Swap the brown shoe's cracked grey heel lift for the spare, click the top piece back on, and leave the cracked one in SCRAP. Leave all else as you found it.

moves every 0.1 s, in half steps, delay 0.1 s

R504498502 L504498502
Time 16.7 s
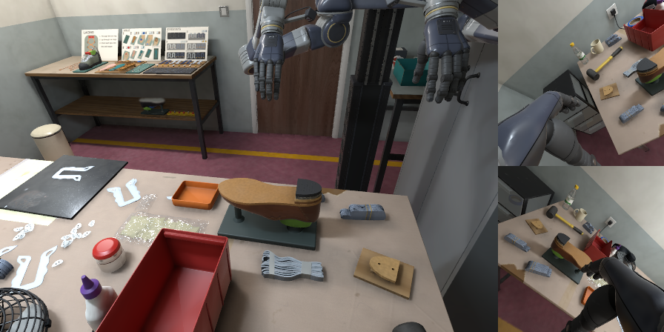C535 R514568445500600501483501401096t515488623i521606624m504606625r487607622l472604602e500567527 L596559408500600500517500599096t515512623i521394624m504394625r487393622l472396602e672539438

B502497500
B506491499
B513482498
B519472497
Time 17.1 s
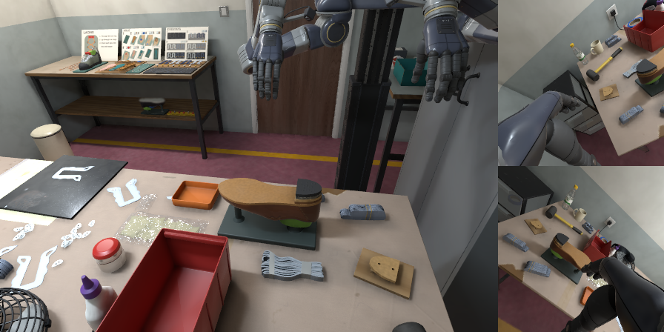C535 R513567445500600500483500402096t515488623i521606624m504606625r487607622l472604602e498567526 L594558407500600500517500599096t515512623i521394624m504394625r487393622l472396602e670539437

B524464497
B529457496
B533452496
B535449495
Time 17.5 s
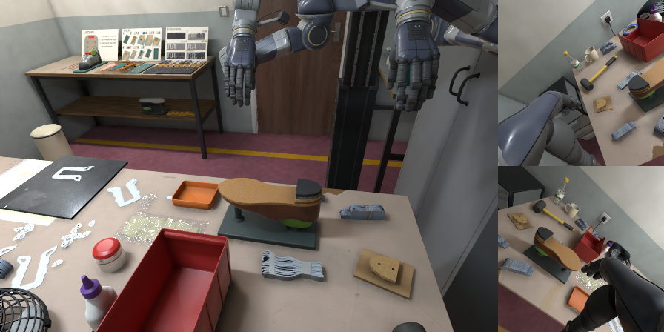C535 R492568437500600501482501402096t515488623i521606624m504606625r487607622l472604602e481567520 L573559398500600500518500598096t515512623i521394624m504394625r487393622l472396602e653540429

B536447495
B537446495
R502498503 B536447495
B534450495
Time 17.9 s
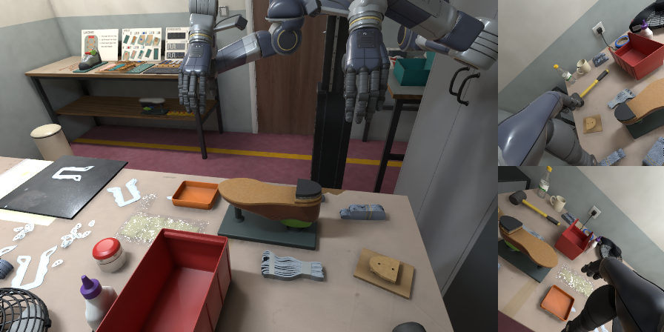C535 R465568427500600501480501402096t515488623i521606624m504606625r487607622l472604602e456567511 L545559388500600500520500598096t515512623i521394624m504394625r487393622l472396602e625539417

B531455496
B527461497
B522468497
B516476498
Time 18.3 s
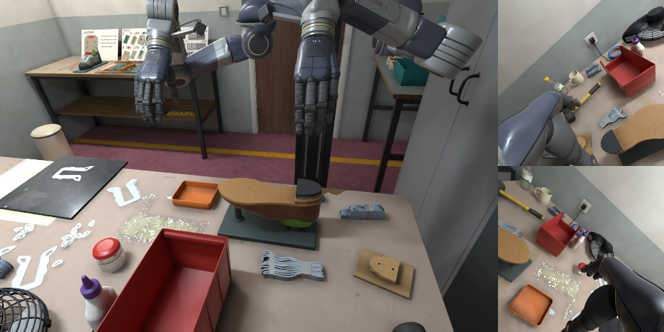C535 R440568419501600501479501402096t515488623i521606624m504606625r487607622l472604602e429566502 L520559378500600500521500598096t515512623i521394624m504394625r487393622l472396602e598539405

B510485499
hold
hold
hold
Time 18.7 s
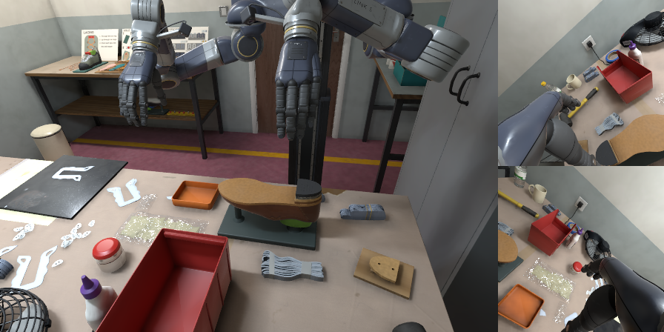C535 R435568418501600501479501402096t515488623i521606624m504606625r487607622l472604602e425566500 L515559377500600500521500598096t515512623i521394624m504394625r487393622l472396602e594539404

hold
hold
hold
L498500501
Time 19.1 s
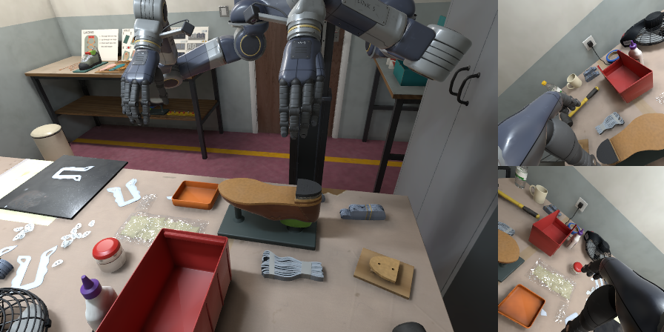C535 R436568418500600501479501402096t515488623i521606624m504606625r487607622l472604602e425567500 L516559377500600500521500598096t515512623i521394624m504394625r487393622l472396602e593539404

hold
hold
hold
hold
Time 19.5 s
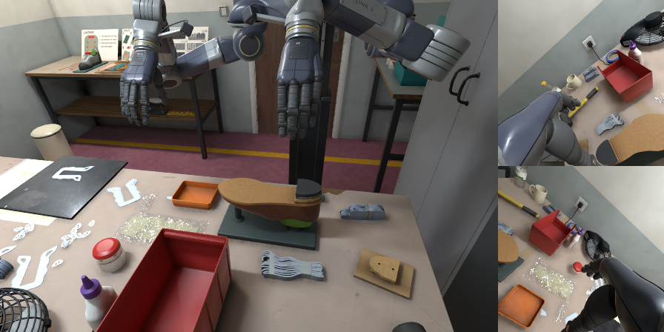C535 R436568418500600501479501402096t515488623i521606624m504606625r487607622l472604602e425567500 L516558377500600500521500598096t515512623i521394624m504394625r487393622l472396602e593539404

Rr500499500
Ri501500500m501500500r500480501l501492504
Ri502500500m502500500r501448487l503463506
Ri502500500r502438457l507439486
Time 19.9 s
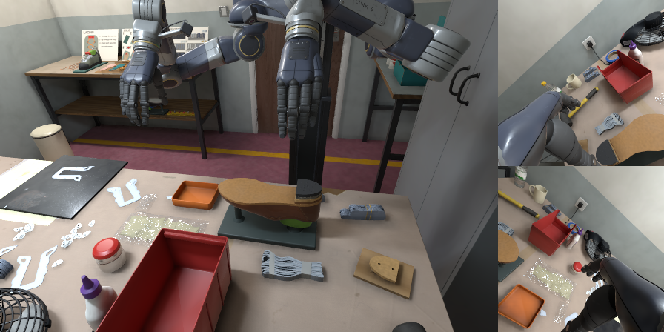C535 R436568418500600501479501402096t515488623i522605624m505606625r487593623l472599605e425567500 L515559377500600500521500598096t515512623i521394624m504394625r487393622l472396602e593539404

Rr502460447l506448460
Rl504475456
Rr501499488
Rr500500498
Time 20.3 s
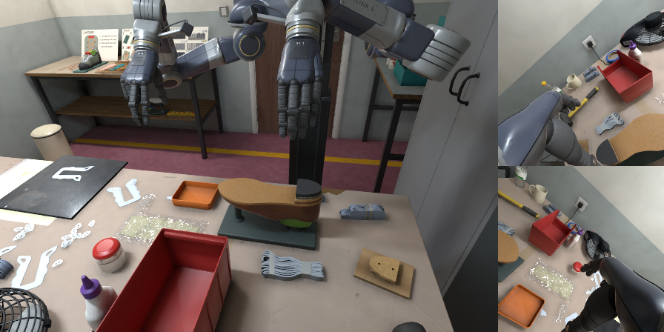C535 R436568418500600501479501402096t515488623i523606624m506606625r490540569l479538564e425567500 L516559377500600500521500598096t515512623i521394624m504394625r487393622l472396602e593539404

Rr500500498
Rr500500498l501500498 Lr500502500
Rr500500498 Li501500500m501500500r500520501l501508504
Rr500500498l500500498 Li502500500r501552487l503537506
Li502500500m502500500r502562457l507561486
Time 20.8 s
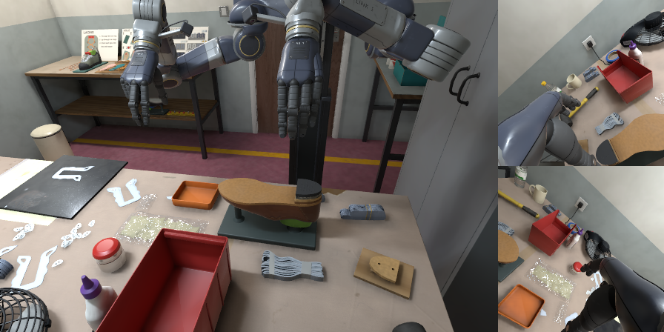C535 R436568418500600501479501402096t515488623i523606624m506606625r490540567l479538561e425567500 L515559377500600500521500598096t515512623i522395624m505394625r488407623l473401605e593539404

Lr502540448l506552460
Rl500501499 Lr502512462l504525456
Lr501501488l500503475
Lr500500498l501500492
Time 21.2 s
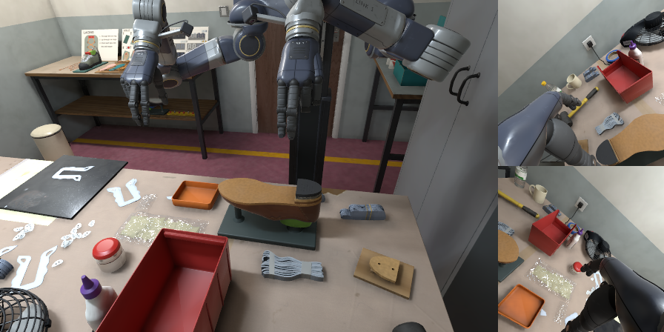C535 R436568418500600501479501402096t515488623i523606624m506606625r490540566l478539560e425567500 L515559377500600500521500598096t515512623i523394624m506394625r490460569l479462567e593539404

R506500501t500504501i500493501m500496500 L506500501t500496501i500507501m500504500r500500497l500500495
R517502496t500512501i500485501m500488500 L514502495t500488501i500515501m500512500l500500496
R530504491i501486501m500488500 L526504489i501514501m500512500
R549510482t500512500i501495500m500488500 L544510479t500488500i501505500m500512500
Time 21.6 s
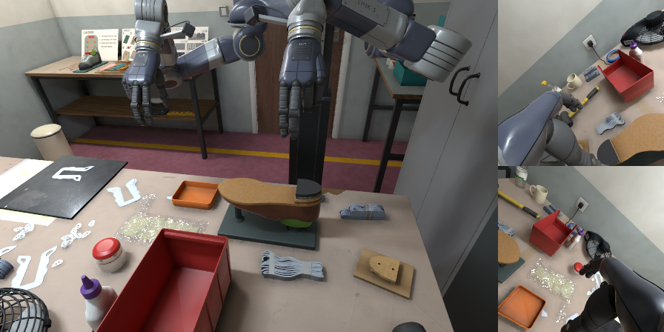C535 R438568417500600500479501402085t515496624i523594626m506598625r490540566l478539560e425567500 L517559376500600500521500598085t515504624i523406626m506402625r490460566l479461560e594540404

R566514475t500505500i500497500m500495500 L558514471500502500500t500495500i500503500m500505500
R580516467t500505500m501495500 L570516464i500499500m501500500
R589520463500502500500t500511500i499495500m500496500r500500499l501500499e505492442 L580518457t500489500i499506500m500505500r500500499l500500499e571522506
R592522464t500502500i500499500m500498500r500500501l501500500e509490437 L583522455500502500500t500498500i500502500m500503500r499500500l501500500e573522509
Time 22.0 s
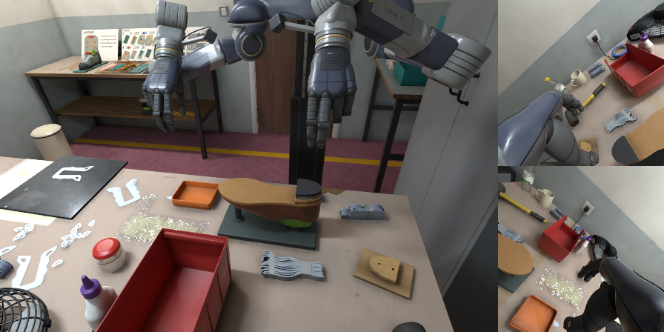C535 R452572411500600501478501402070t515505624i524589626m506589625r490540566l478539560e426567492 L530562369500600500522500598073t515497624i524410626m507409625r490460566l478461560e605544403

R590520465r500500501e512492435 L583520458t500489500i500505500m500506500r500500499l501500499e568524513
R590520465e519492427 L581520459498502501500t500504500i500499500m500499500r500500501l501500500e563526516
R592520464t500498500e526492423 L580520457m500499500e559526517
R592522464e532492421 L573518460l500500501e548522519
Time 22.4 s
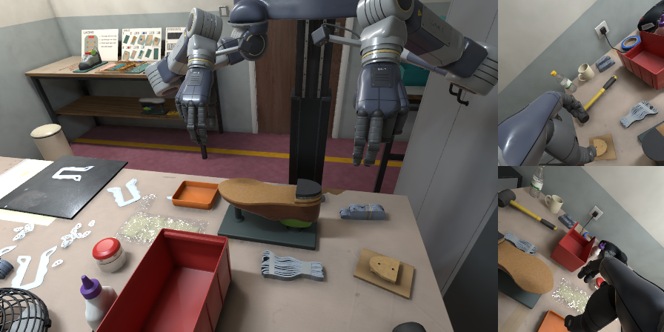C535 R472577402500600501478501403067t515506624i524588626m506588625r490540566l479539560e428565477 L548567359500600500524500597063t515491625i523413626m506413625r490460566l479461559e620549406

R590522465500502500500e537492422 L561514469500502500500e538516515
R589522463e543492423 L545512477
R589520463e550496425 L531506485
R589522466e555496429 L515502494
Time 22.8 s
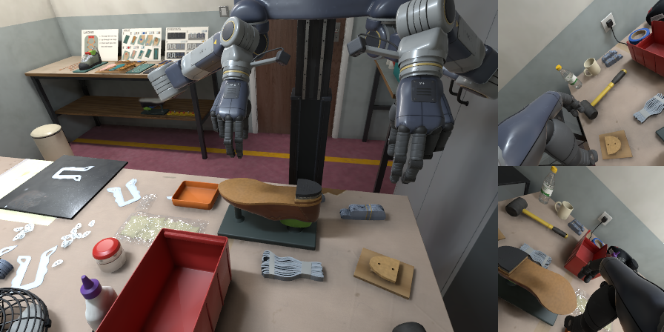C535 R495582392500600501477501403067t515506624i524588626m506588625r490540566l479539560e439563456 L560571351500600500525500597068t515495624i523412626m506412625r490460567l479461560e630553410

R589522466e558496434 L506500501
R589520463497502500500e563496437
R588520464e567496442
R578520469e564498452
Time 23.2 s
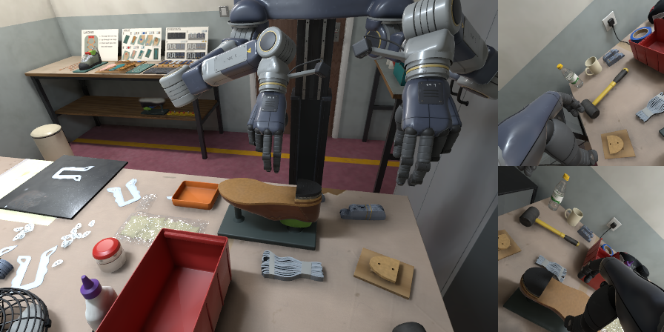C535 R512587385500600500476500403067t515506624i524588626m506588625r490540566l479539560e449562445 L561571351500600500524500597068t515495624i523412626m506412625r490460567l479461560e631554410

R567518474e555498463
R546516482
R524518493
R509512499
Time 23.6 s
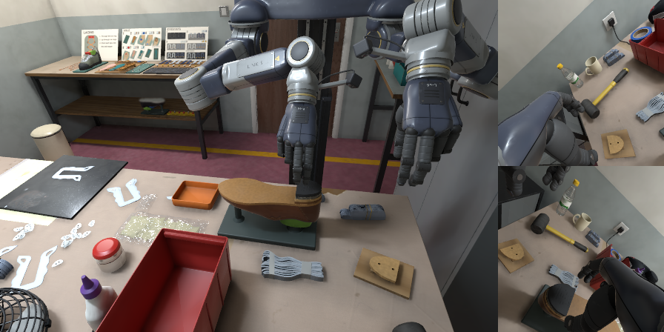C535 R525592379500600500476500403067t515506624i524588626m506588625r490540566l479539560e462562436 L561571351500600500524500597068t515495624i523412626m506412625r490460567l479461560e631554410

hold
R500500503500500500500
hold
hold
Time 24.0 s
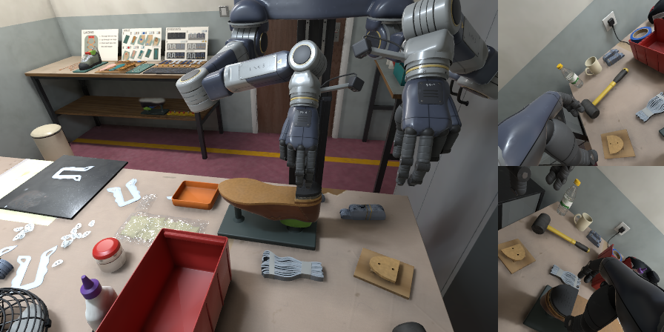C535 R525592379500600500476500403067t515506624i524588626m506588625r490540566l479539560e462562436 L561571351500600500524500597068t515495624i523412626m506412625r490460567l479461560e631554410

hold
R498498504 L498498504
R496496505
L498496504
hold
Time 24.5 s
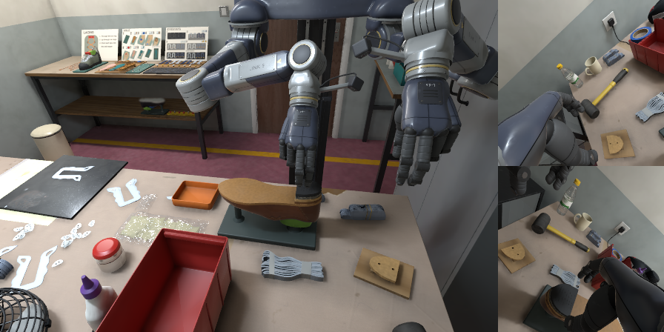C535 R525592379500600500476500403067t515506624i524588626m506588625r490540566l479539560e462562436 L561571351500600500524500597068t515495624i523412626m506412625r490460567l479461560e630553410

hold
hold
R500508503t500504500i500499500m500498500r500500499
R500516503t501517499i500493500m500492499r500500498l500500498
R500522503t500505500i500498500m500498500r500500499l500499500
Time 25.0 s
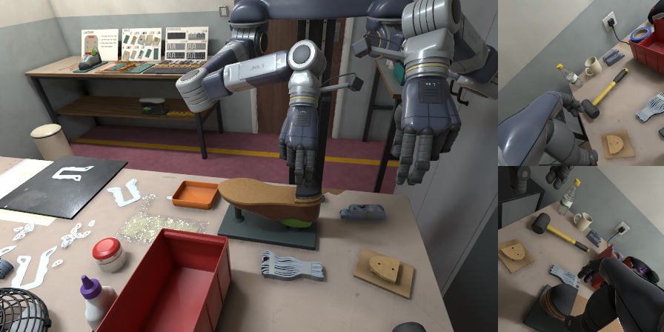C535 R525593379500600500476500403067t515506624i524588626m506588625r490540566l479539560e462562436 L561571351500600500524500597068t515495624i523412626m506412625r490460567l479461560e630553410

R498526501t500497500i500499500r500500501
R497530502r500500501l500500501
R497528502
R500524503
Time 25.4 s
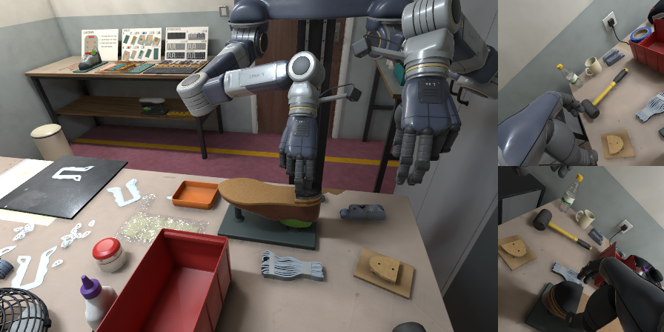C535 R525599379500600500476500403060t515510624i524585626m506585625r490540566l479539560e462566437 L561571351500600500524500597068t515495624i523412626m506412625r490460567l479461560e630553410

R500518503
R500508503499498498500
R500502503
R500500503500500500500
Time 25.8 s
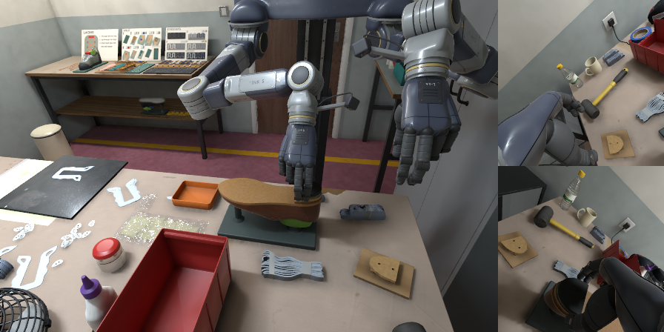C535 R525603379500600500477500403062t515509624i524585626m506586625r490540566l479539560e461569439 L561571351500600500524500597068t515495624i523412626m506412625r490460567l479461560e630553410

Rt500505500i500496500m500496500
Rt500513500i500489500m500488500
Ri500489500m500488500
Rt499500500i500500499m500499500
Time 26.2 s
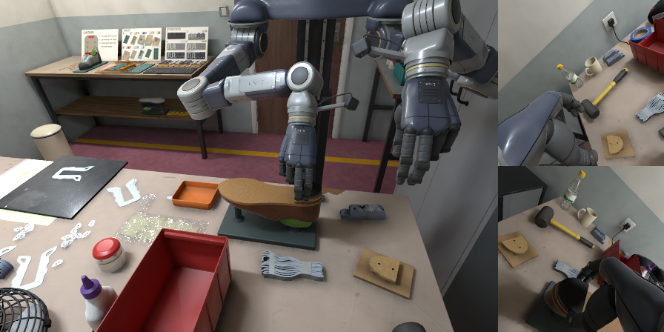C535 R525603379500600500476500403054t515513624i524581626m506583626r490540566l479539560e461569438 L561571351500600500524500597068t515495624i523412626m506412625r490460567l479461560e630553410

Rt501518498i499493499m500493498r500501499l500500499
Rt503536491i498485497m500484495r500500497l501500497
Rt504547483i498477495m499477492
Rt504545484m499476492r500500497l501501497
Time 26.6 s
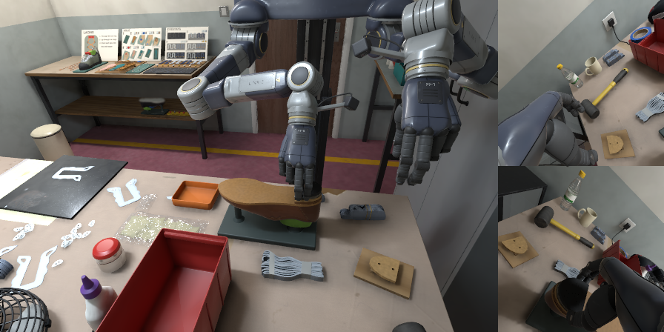C535 R525603379500600500476500403051t515515625i524580625m506582626r490540564l479539558e461569438 L561571351500600500524500597068t515495624i523412626m506412625r490460567l479461560e630553410

Rt504546483i498474494m499474492r500500497l501500497
Rr500500497l500500498
Rr500500497l500500498
hold
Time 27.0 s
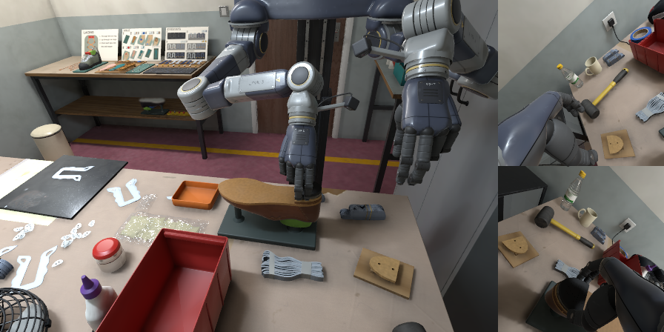C535 R525603379500600500477500403050t515516625i524580625m506582625r490540561l479539555e461569438 L561571351500600500524500597068t515495624i523412626m506412625r490460567l479461560e630553410

R497494502t505546483i497475495r500501497l500501498
R497490502
R497486502e498488497
R500484503r500501499l500501499 L499498506
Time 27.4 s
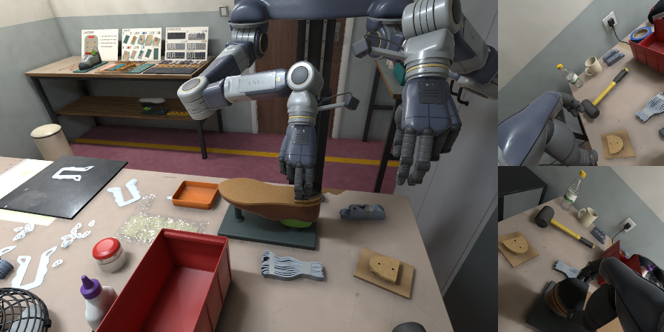C535 R525602379500600500477500403050t516515625i523580625m506582625r490541558l479540553e461568438 L561571351500600500524500597068t515495624i523412626m506412625r490460567l479461560e630553410

R500486503
R500486503
R500478503t503545483r499501499l500501499
R497468502
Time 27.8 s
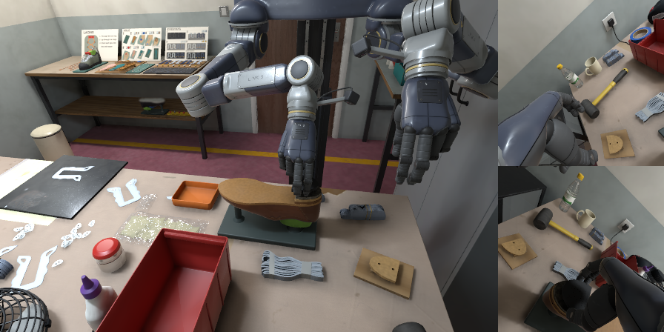C535 R525599379500600500476500403048t516516625i523578625m505581625r490541557l478541552e461566438 L561571351500600500524500597068t515495624i523412626m506412625r490460567l479461560e631554410

R481456504
R462446505
R436446507e456474521
R417450508e447480533 L496500505
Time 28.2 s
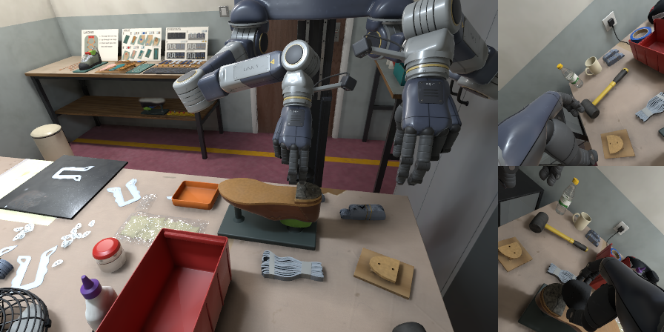C535 R521590379500600500476500403048t516516625i523578625m505581625r490542556l478542551e459563438 L561571351500600500524500597068t515495624i523412626m506412625r490460567l479461560e631554410

R410452508e446484538 L488504511
R410454508e450486540 L480510517
R411454507e453486541 L468520528
R411452507t502545483r500501500e456486541 L455528537
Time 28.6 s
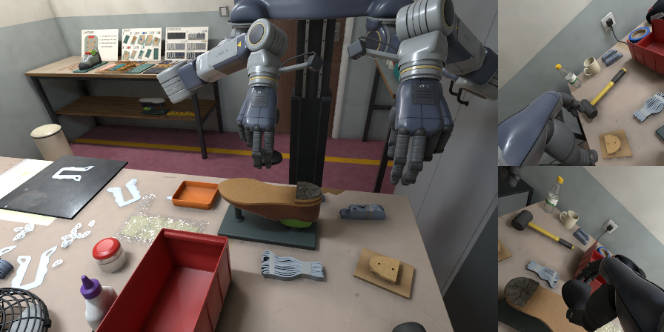C535 R499579381500600500476500403048t516516625i523578625m505581625r490542556l478542551e444558449 L558572354500600500524500597068t515495624i523412626m506412625r490460567l479461560e629555409

R411452507e460486541 L444534545
R410452505e468480535 L437538553
R411452507500502503500e470484537 L435540554500498500500
R414454507e476486532 L435540554
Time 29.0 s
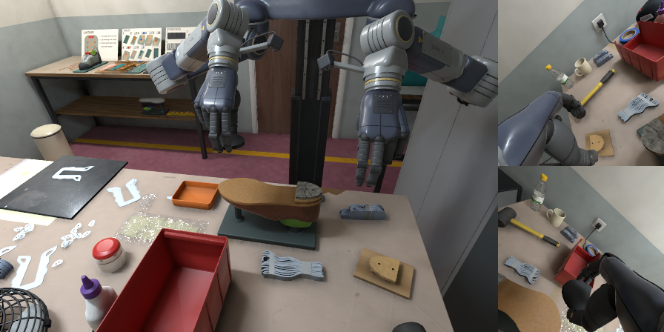C535 R482570382500600500476500403048t516516625i523578625m505581625r490543556l478542551e438555456 L547579362500600500524500597068t515495624i523412626m506412625r490460567l479461560e624558408

R421458507e479486530 L435540554
R433464506e483484524 L437542553
R449470504 L443538548
R468480503 L455532540
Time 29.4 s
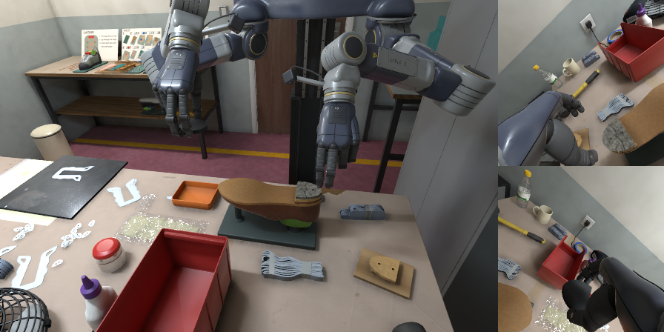C535 R463560383500600500476500403048t515516625i523578625m505581625r490543556l478542551e432551463 L531590375500600500524500597068t515495624i523412626m506412625r490460567l479461560e611562406

R485490503 L471528525
L488524514
Rt502545483m501475492 L499514506
L502504503
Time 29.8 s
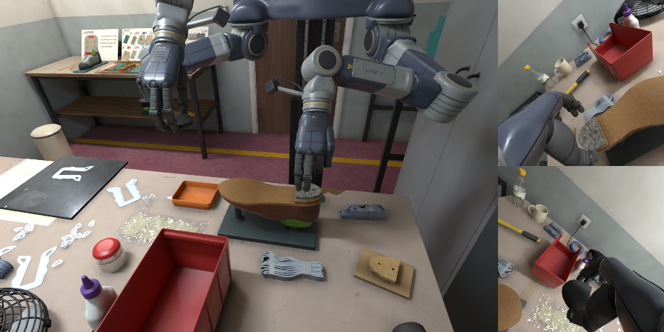C535 R460558383499600500476500403048t515516625i523578625m505581625r490543556l478542551e432551464 L525596379500600500524500597068t515495624i523412626m506412625r490460567l479461560e608565406

hold
hold
hold
hold
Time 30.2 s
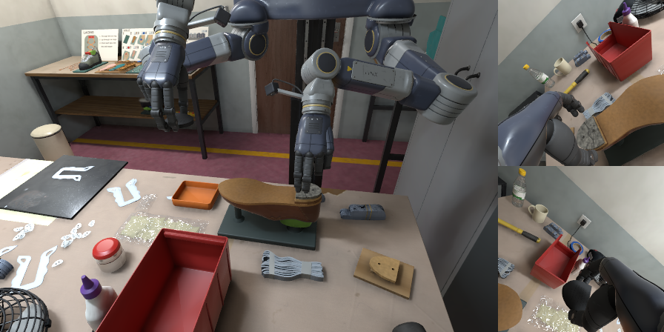C535 R460558383499600500476500403048t513516624i524577625m507581625r490543556l478542551e432551464 L525596379500600500524500597068t515495624i523412626m506412625r490460567l479461560e608565406

R506496501 L503498500
L506498501
hold
Rt506546483i498478495
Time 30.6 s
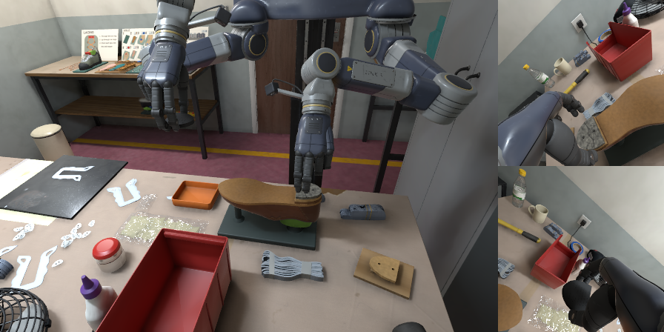C535 R460558383499600500476500403048t513516624i524577625m507581625r490543556l478542551e432550464 L525596379500600500524500597068t515495624i523412626m506412625r490460567l479461560e608565406

hold
hold
Rt506539487i497482496m499479494 L500508500t500498500m500501500
Rt506534490i498485497m499482495 L500518500t500491500i500503500m500504500r500500498l500500499
Rt505531492i498487498m499483496 L500526500t500497500i501500500m500501500r500500499e500508503
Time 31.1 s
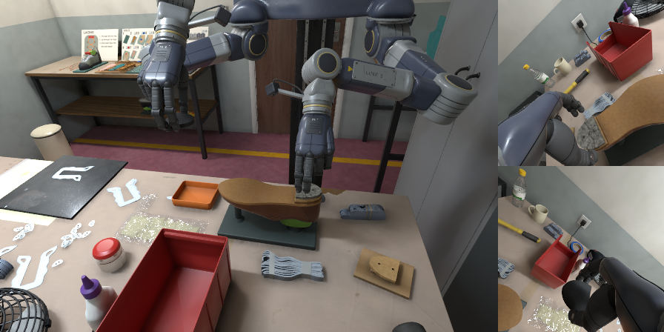C535 R460558383499600500476500403048t513516624i524577625m507581625r490543556l478542551e432550464 L525597379500600500524500597067t515495624i523412626m506412625r490460567l479461560e608566406

Rt503528493i498488498m499484496 L500530500500498500500t500491500i500504500m500505500r500500498l500500498e502510503
Rt502526494i498489498m500485497 L501528502t500502500i500501500m500501500r500500501l500500501e502512503
Rt501525495m500486497 L502522503l500500501
Rt501524495i499489498m500487497 L502512503t500505500m500498500
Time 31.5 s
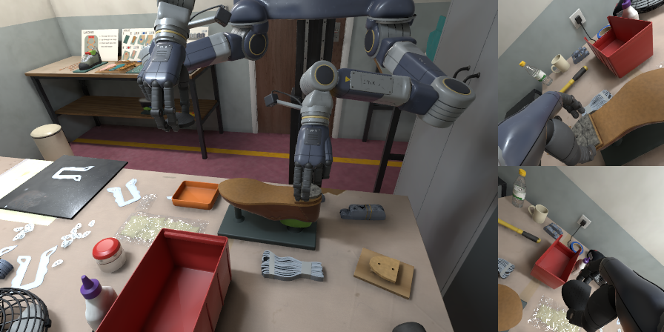C535 R460558383499600500476500403049t516515624i523578625m506581625r490543556l478542551e432550464 L525603379500600500523500597056t515487625i524415626m506416625r490460565l478461559e608568407

Rt501523495i499490499
Lt500501500
Rt501522496i499491499m500488497 Lt500496500i500503500m500504500
Lt500488500i500511500m500512500
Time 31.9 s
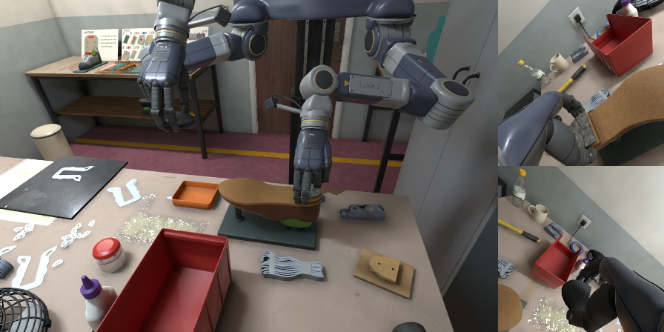C535 R460558383499600500476500403050t516515624i524578625m506581625r490543556l478542551e432550464 L525605379500600500523500597062t515492625i524415626m506415625r490460566l478461560e608569407

L503498500i500511500m500512500
Lt500500499i500500499m500500499
L502500503t500492499i499501499m500502498r500500499l501500499
Lt501483498i499505499m500505498r500500497l501500497
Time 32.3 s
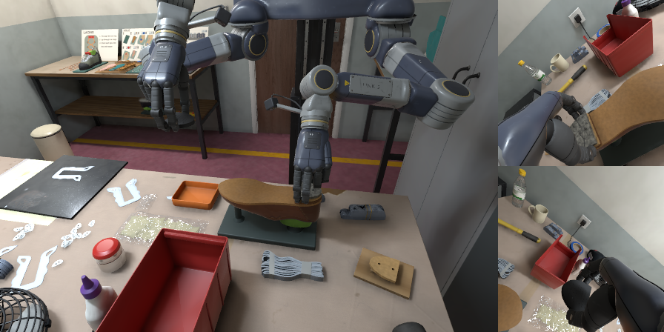C535 R460558383499600500476500403050t516515624i524578625m506581625r490543556l478542551e432550464 L525605379500600500523500597055t515489624i524418625m506419625r490460566l478461560e608569407

Lt501479497i499509499m500509498
Lr500500497l501500497
Lt501480497i499512499m499512498r500500497l501499497
Lr500500497
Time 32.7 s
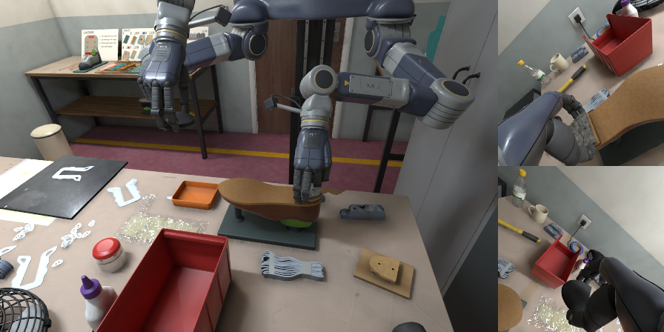C535 R460558383499600500476500403050t516515624i524578625m506581625r490543556l478542551e432550464 L525605379500600500523500597052t515486624i523418625m507419625r490460563l479461556e608569407

Rt500521496 Lr500500497l500500498
L501498502m500511498r500500497l500500498
L502490503
L504482502
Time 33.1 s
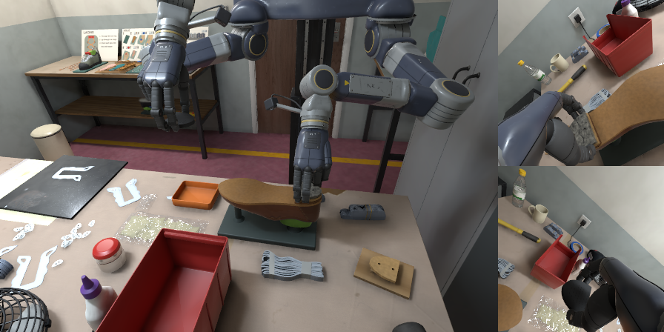C535 R460558383499600500476500403050t516515624i524578625m506581625r490543556l478542551e432550464 L525604379500600500523500597052t515486624i523419625m506420625r490460559l479460553e608568407

L503474500t501479497r500499498l500499499
L498468504500502500500
L482470513500506500500
L465476523500512500500i500510499r499499499l500499499
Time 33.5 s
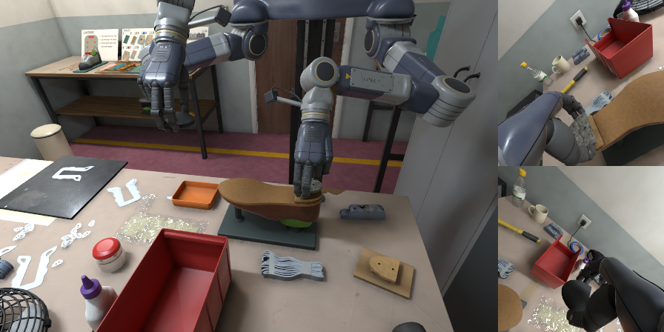C535 R460558383499600500476500403050t515515624i524578625m506581625r490543556l478542551e432550464 L524599379500600500523500597052t515487624i523419625m506420625r491460557l479459552e608566406

L441488535500520500500e459488495
L421498544498526501500e446490497
L414504549498528501500i499510499r500498499e438494500
L413506550500530500500e436496504
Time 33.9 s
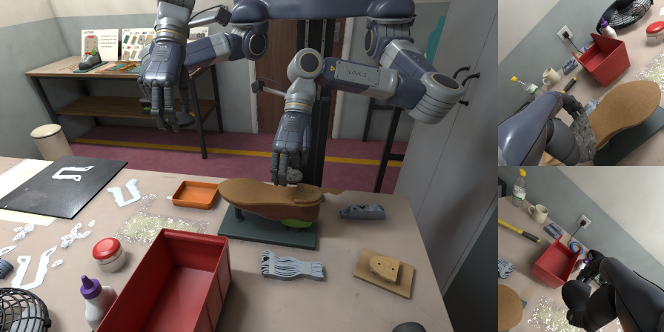C535 R460558383499600500476500403050t515515624i524578625m506581625r490543556l478542551e432550464 L512597386500600500537500593052t515487624i524419625m506420625r490459556l478458551e598564405

R504498502 L413504550500530500500e436494507
L416502551501530502500e434494511
L416502551500530503500e436496514
L414502549500528503500e434496518
